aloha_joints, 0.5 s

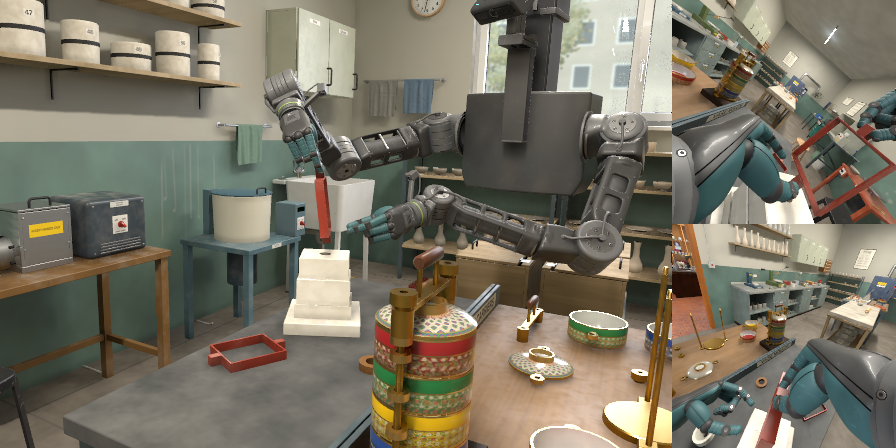R joints 68 35 -33 71 84 -87 -1, 646 -217 342, -22 37 -90, 83 56 2, 3, tips 15 34 124, 16 58 125, 7 45 62, -10 43 56. L joints 40 5 -63 94 -25 -60 142, 603 -156 217, 57 -77 -28, -80 -59 0, 23, tips 15 -20 124, 15 -73 126, 6 -44 74, -10 -40 66. Torso joints 370. Base. Camera 1515 492 424, -78 -60 -18, -61 79 3
[0.696, 0.084, -1.097, 1.633, -0.436, -1.045, 2.479, 0.24, 0.015, -0.020, 0.124, 0.015, -0.073, 0.126, 0.006, -0.044, 0.074, -0.010, -0.040, 0.066, 1.186, 0.610, -0.584, 1.238, 1.475, -1.520, -0.020, 0.03, 0.015, 0.034, 0.124, 0.016, 0.058, 0.125, 0.007, 0.045, 0.062, -0.010, 0.043, 0.056, 0.370, 0.000, 0.000, 0.000]

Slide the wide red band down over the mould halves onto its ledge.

[0.712, 0.019, -1.103, 1.509, -0.462, -1.000, 2.499, 0.13, 0.015, -0.031, 0.123, 0.016, -0.063, 0.124, 0.006, -0.044, 0.073, -0.010, -0.040, 0.065, 1.188, 0.609, -0.584, 1.235, 1.475, -1.520, -0.020, 0.00, 0.017, 0.047, 0.120, 0.018, 0.046, 0.120, 0.007, 0.045, 0.062, -0.010, 0.042, 0.056, 0.370, 0.000, 0.000, 0.000]
